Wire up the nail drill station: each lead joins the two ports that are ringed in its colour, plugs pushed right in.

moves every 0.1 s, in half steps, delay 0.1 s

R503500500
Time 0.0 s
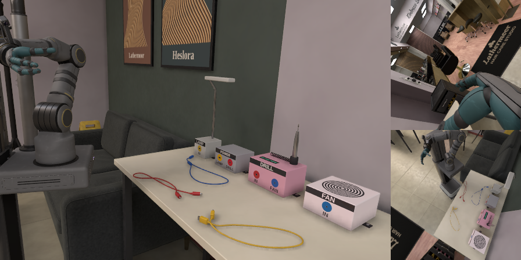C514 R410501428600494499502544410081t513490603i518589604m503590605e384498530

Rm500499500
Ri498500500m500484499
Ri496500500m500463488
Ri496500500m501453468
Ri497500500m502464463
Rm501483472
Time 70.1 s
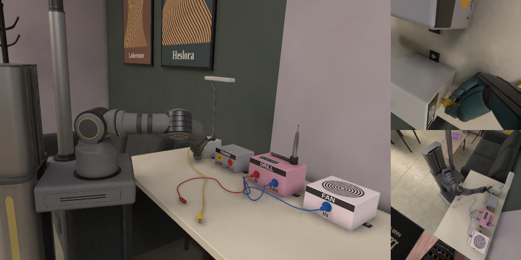C514 R511605585492498600501600502006t512529604i517548606m503549604e493548468

R517492509t506536479i498474485m501488494
R520488512m500487494
R521488514
R521488514i498474485
R519488511
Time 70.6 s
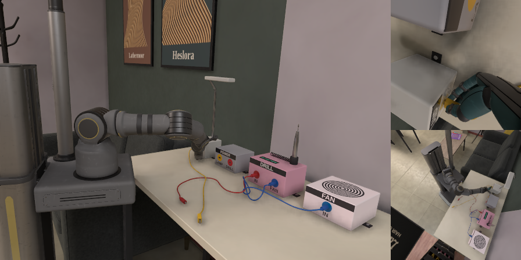C514 R513605586491499600501600501005t511531604i518548606m502549604e493549469

R517488509
hold
hold
R507494502t506528486i499479490m502490495
R499498498t502510497i500493498m501497499
R498500497t500499500i500501500m500501500
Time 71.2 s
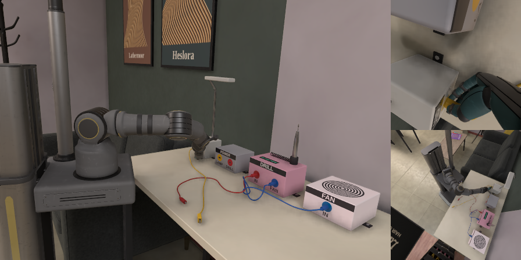C514 R513605586491499600501600501006t511531604i518549606m501550605e493549469

Ri499501500
Rt500499500i500501500m500502500
R500498497t500498500i500502500m500502500
R500498490t500495500i500505500m500506500
R501496479t501493500i500507499m500507500
R500492462497502500500t502495500i500505499m501508500
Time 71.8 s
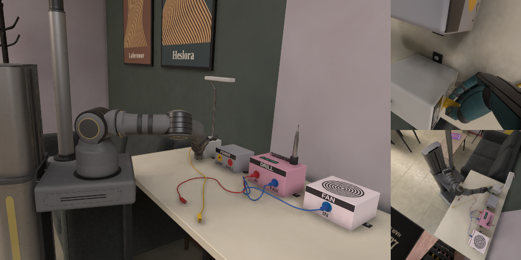C514 R513604585492498600501600502015t510526604i517554606m501553605e493548468

R499488450494506502500i501502499m501508500
R494478448486512508500m502507500
R490468452479520512500m502504500
R485460453474526516500m501498500
R484458451470530517500m500496500e457372514
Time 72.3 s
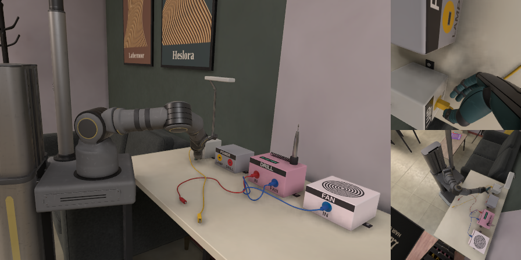C514 R512601576499506600497600494024t512522604i518557605m504562605e491532464

R484458444468532518500m500496500e451386506
R486460437468532518500
R487464426468532518500
R490468416467532519500e448426480
R492470409467532519500e452440472
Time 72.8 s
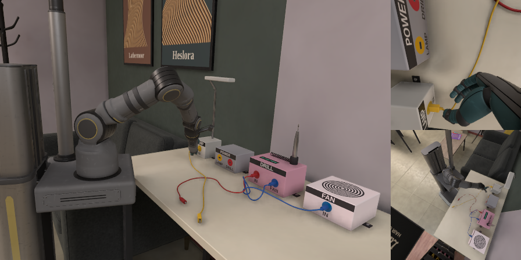C514 R510593563520529594481595474022t512522604i518557605m504557605e480511463

R492472404467532519500e457452462
R496474398468532518500e458460460
R496478393468532518500e461470454
R498480389469532519500e461476454
R499482386468532521500e467484452
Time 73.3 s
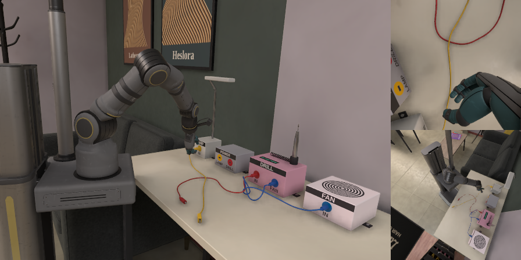C514 R509589542535553577462583460022t512522604i518557605m504557605e471502455

R501484382468532521500e466484458
R501486379467532519500
R502490378468532518500
R502494378468530518500e474492467
R505496378469530519500e481500469
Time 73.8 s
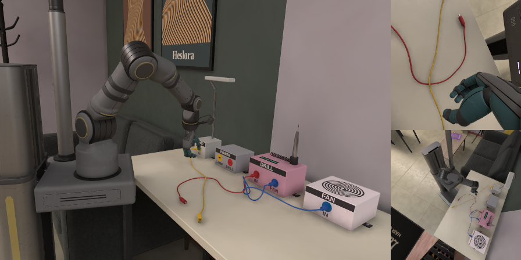C514 R509587516542574553441567454022t512522604i518557605m504557605e463498447

R506498380468532521500e486500476
R509500380468532521500
R507502384467532519500
R507506387467532519500
R507510390468532518500
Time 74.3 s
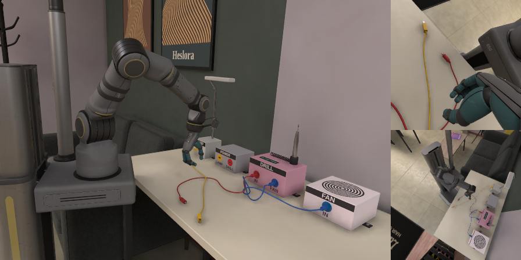C514 R511587490540588525423547457022t512522604i518557605m504557605e461498444

R508512394467532519500
R508514401468532518500
R509516408467532519500
R508520414467532519500
R507522423467532519500
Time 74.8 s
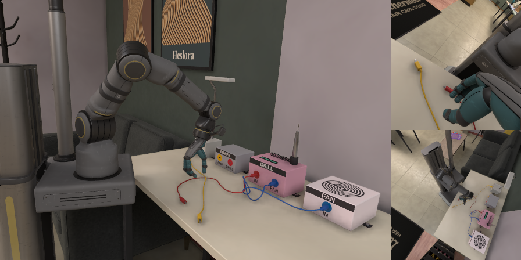C514 R512591468530595495409527468022t512522604i518557605m504557605e465502444

R508524433468532518500
R508526443468532518500
R508528453468532518500
R507532464468530518500
R504532473468528518500
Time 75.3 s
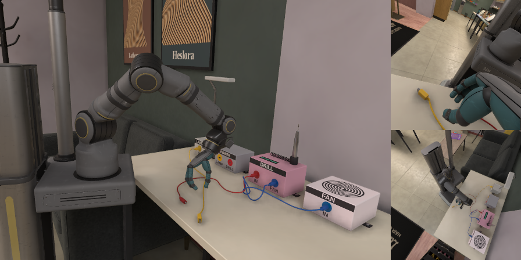C514 R513596454513594468401509486022t512522604i518557605m504557605e475511445

R505528483473524514500
R503520490480518511500
R502512496488512504500
hold
hold
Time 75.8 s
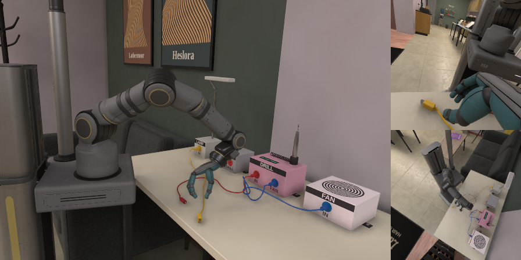C514 R513601450499588452400499500022t512522604i518557605m504557605e482518447

R500498500500500500500
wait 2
R500504490
R500510477500498500500
R499518460500496500500
R497526448
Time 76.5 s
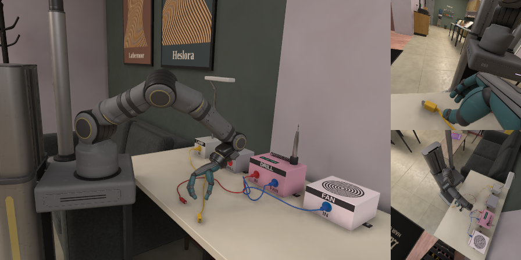C514 R513601448499588452400499500022t512522604i518557605m504557605e481518446

R496534450500494500500
R497540461500494500500
R498538478
R500532490
R500524497
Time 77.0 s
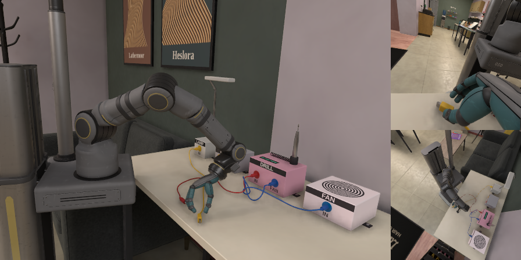C514 R513609440501588452400499497022t512522604i518557605m504557605e482521444

R500516500
hold
R500504500
hold
Rt501504500i500497500m500496500
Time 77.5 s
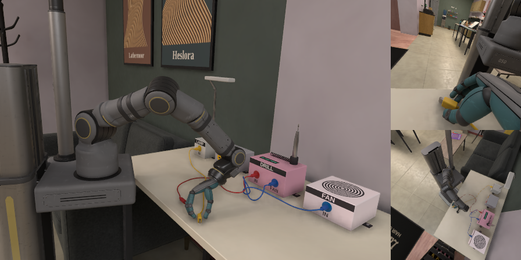C514 R513612440501588452400499497022t512522604i518557605m504557605e483523443

hold
Ri500497500m500496500
Rt500503500i500497500m500496500
Rt500503500i500497500m500496500
Rt500503500i500497500m500496500
